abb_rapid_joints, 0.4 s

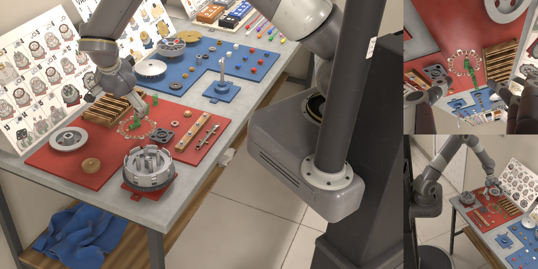R joints -46 44 -14 101 -38 43 36, 590 231 115, 28 -32 -91, 95 22 21, 76, tips 0 -53 175, 30 121 160, 0 47 178, -30 122 160. Torso joints 872. Base. Camera -438 689 862, 65 -45 -61, -57 -82 1
MoveAbsJ [-46.1,44.3,-13.9,101.0,-37.5,42.5,36.0], vmax, fine, tool0;
g_MoveTo 76.2;
Set_thumb [0.0,-52.8,175.5];
Set_index [30.3,121.2,160.1];
Set_middle [0.0,46.8,177.9];
Set_ring [-30.3,121.6,159.8];
Set_torso [872.1];
Set_base [0.0,0.0,0.0];

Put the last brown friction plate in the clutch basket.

MoveAbsJ [-46.0,45.7,-13.9,100.9,-37.3,41.1,36.9], vmax, fine, tool0;
g_MoveTo 61.8;
Set_thumb [0.0,-43.6,168.1];
Set_index [30.3,124.9,156.6];
Set_middle [0.0,41.0,170.6];
Set_ring [-30.3,124.5,156.9];
